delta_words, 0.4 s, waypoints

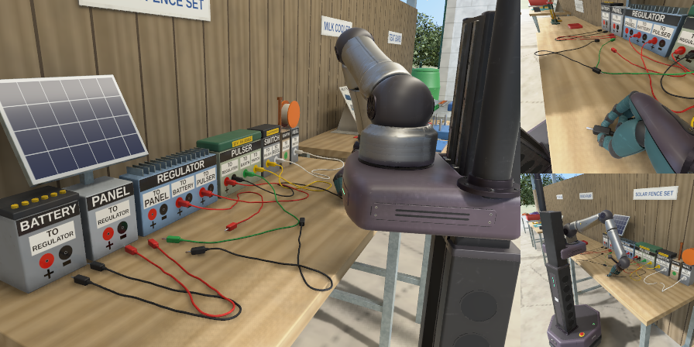R 274 408 1132, 13 82 -56, -97 0 -23, 1, tips 15 35 124, 17 58 125, 6 44 70, -10 40 62, -21 40 56. Base. Camera 425, 0 27 96, 100 0 0

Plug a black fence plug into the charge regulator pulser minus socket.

R left 15 up 45 near 1 cw 6 close 1t502518493i502482493m500500495r500501495l500501497 B500500500
